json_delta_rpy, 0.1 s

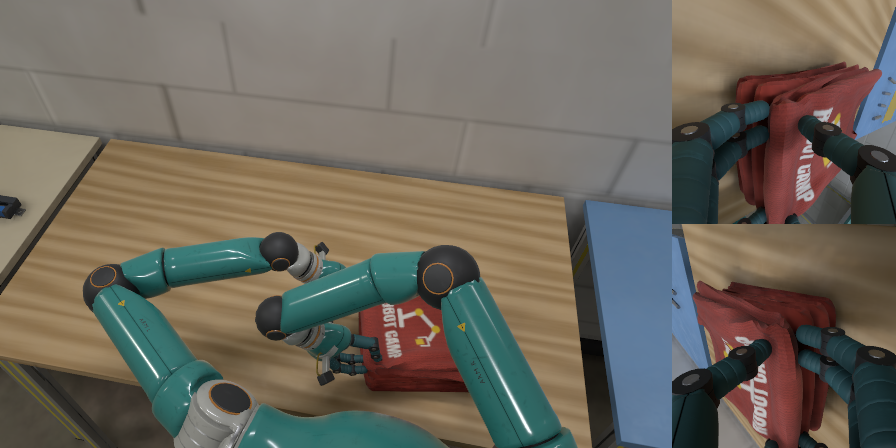R 327 57 89, 20 -65 -73, -20 70 -68, 20, tips 0 -19 145, 12 18 146, -12 19 146. L 459 96 92, 20 -66 -73, 20 -70 69, 23, tips 0 20 145, 12 -20 146, -12 -20 146. Base. Camera -155 -6 1049, 63 16 -76, 24 -97 -1

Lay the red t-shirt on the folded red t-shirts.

{"right": {"position": {"x": -2.2, "y": 7.5, "z": 2.0}, "rotation": {"roll": 1.7, "pitch": 0.2, "yaw": 0.0}, "grip": 0.30, "thumb": {"thumb_x": 0.0, "thumb_y": -6.9, "thumb_z": -1.0}, "index": {"index_x": 0.0, "index_y": 7.2, "index_z": -0.4}, "middle": {"middle_x": 0.0, "middle_y": 7.4, "middle_z": -0.7}}, "left": {"position": {"x": -2.3, "y": 6.7, "z": 2.4}, "rotation": {"roll": 1.3, "pitch": 0.4, "yaw": 0.0}, "grip": 0.32, "thumb": {"thumb_x": 0.0, "thumb_y": 6.0, "thumb_z": -1.0}, "index": {"index_x": 0.0, "index_y": -7.0, "index_z": -0.1}, "middle": {"middle_x": 0.0, "middle_y": -6.8, "middle_z": -0.7}}}
